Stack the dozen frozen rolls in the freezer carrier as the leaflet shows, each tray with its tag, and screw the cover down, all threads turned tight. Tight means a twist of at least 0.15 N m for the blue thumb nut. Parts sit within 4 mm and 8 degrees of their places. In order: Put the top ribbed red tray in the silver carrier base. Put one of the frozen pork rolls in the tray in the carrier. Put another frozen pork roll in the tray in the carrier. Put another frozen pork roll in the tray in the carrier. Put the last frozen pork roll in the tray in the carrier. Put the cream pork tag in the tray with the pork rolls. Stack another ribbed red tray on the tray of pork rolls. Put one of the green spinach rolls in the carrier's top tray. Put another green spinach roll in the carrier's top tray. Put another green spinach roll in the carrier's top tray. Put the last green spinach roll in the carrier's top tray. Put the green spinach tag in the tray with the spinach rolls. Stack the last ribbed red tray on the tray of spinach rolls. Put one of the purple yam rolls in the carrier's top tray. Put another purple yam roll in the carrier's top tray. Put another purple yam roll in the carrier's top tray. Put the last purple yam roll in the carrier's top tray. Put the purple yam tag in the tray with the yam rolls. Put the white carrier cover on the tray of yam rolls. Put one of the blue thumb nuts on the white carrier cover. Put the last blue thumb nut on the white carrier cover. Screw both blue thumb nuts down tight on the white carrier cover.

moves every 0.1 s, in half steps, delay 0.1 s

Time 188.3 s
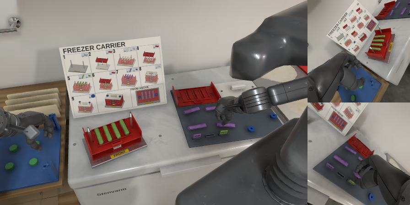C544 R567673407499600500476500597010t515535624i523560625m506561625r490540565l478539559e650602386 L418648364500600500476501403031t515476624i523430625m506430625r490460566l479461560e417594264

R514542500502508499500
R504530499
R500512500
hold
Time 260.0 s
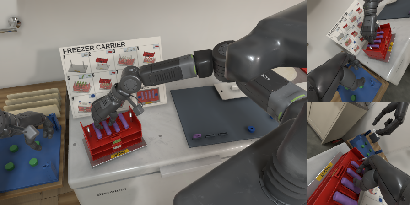C544 R457669398490598519411500455010t515529624i515564625m506544569r490542561l478540555e557602402 L417648364500600500476501403031t515476624i523430625m506430625r490460566l479461560e417594264

R503496501t500493501i500504500m500500502
R503494501t500493501m500500502r500500502
R509486499500504500500t500492501r500500502l500500502
R522472500499512498500i499503500
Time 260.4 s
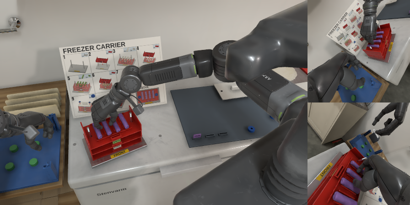C544 R457669398490598519411500455013t515527624i515566625m506544573r490542563l478540557e557602402 L417648364500600500476501403031t515476624i523430625m506430625r490460566l479461560e417594264

R537464502497522499500i500501500
R554466502497530499500t500497500i500499500r500499501
R563472501494536499500t500503500l501499501e545430510
R566474502494540499500t500505500r500499501e543434507
